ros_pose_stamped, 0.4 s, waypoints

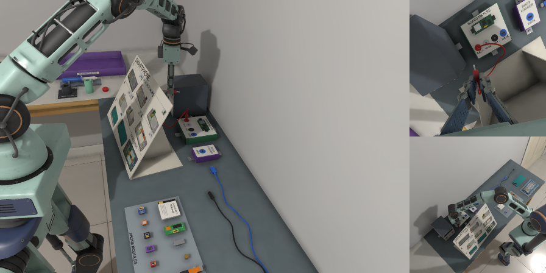R 414 467 174, -2 0 -100, -5 -100 0, 10. Base. Camera 363 -549 702, 16 78 -60, 99 -14 8
pose: {position: {x: 0.4145, y: 0.4668, z: 0.1743}, orientation: {x: 1.000, y: -0.025, z: -0.010, w: 0.001}}
gripper: {position: 0.0104}
base: {forward: 0.0000, left: 0.0000, turn_left: 0.000}

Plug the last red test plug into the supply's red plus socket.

pose: {position: {x: 0.3792, y: 0.5240, z: 0.1768}, orientation: {x: 0.995, y: 0.094, z: -0.018, w: 0.003}}
gripper: {position: 0.0000}
base: {forward: 0.0000, left: -0.0001, turn_left: 0.000}
